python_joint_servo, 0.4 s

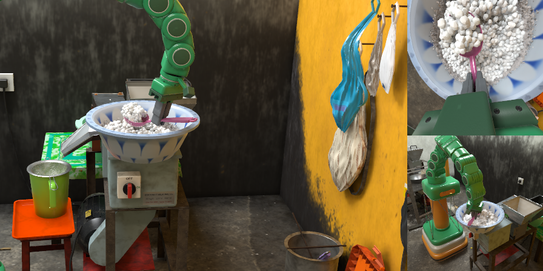R joints -27 16 25 15 -28 26 -129, 675 -4 828, -24 11 -96, 76 64 -11, 9. Camera 479 -1682 1398, 18 92 -34, 98 -18 5
arm.servo_j([-0.468, 0.281, 0.438, 0.266, -0.485, 0.449, -2.260])
arm.gripper.move(0.009)

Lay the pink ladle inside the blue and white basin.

arm.servo_j([-0.497, 0.305, 0.450, 0.219, -0.387, 0.506, -2.373])
arm.gripper.move(0.000)
